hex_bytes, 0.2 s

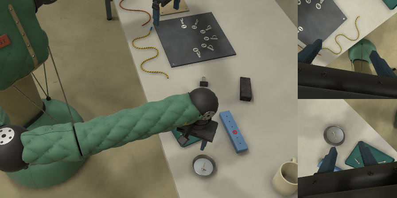R 147 944 543, 0 100 0, -93 0 38, 50. L 69 807 1007, 0 100 0, -63 0 -78, 110. Camera 1081, 0 80 61, 100 0 0

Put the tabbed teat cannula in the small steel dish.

done
